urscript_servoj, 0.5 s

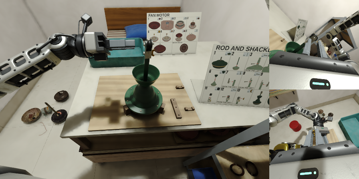R joints 93 12 -50 90 -78 80 -14, 393 107 481, -1 77 -63, 99 9 9, 10. L joints 46 56 -46 112 -39 35 -28, 446 71 345, 21 -98 0, -77 -16 61, 21. Torso joints 463. Base. Head 8 49. Camera 118 11 513, 65 10 -75, 15 -99 0
servoj([1.6300, 0.2056, -0.8810, 1.5792, -1.3617, 1.3926, -0.2398]) # right
rq_move(231) # right
servoj([0.8074, 0.9708, -0.7951, 1.9603, -0.6886, 0.6167, -0.4874]) # left
rq_move(206) # left
set_torso([0.463])
set_base([0.000, 0.000, 0.0000])
set_head([0.1458, 0.8510])

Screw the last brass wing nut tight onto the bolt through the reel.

servoj([1.4403, 0.2946, -0.7148, 1.5730, -1.2327, 1.3755, -0.7149]) # right
rq_move(255) # right
servoj([0.8066, 0.9721, -0.7957, 1.9631, -0.6906, 0.6126, -0.4863]) # left
set_base([0.000, 0.000, -0.0001])
set_head([0.1437, 0.8504])
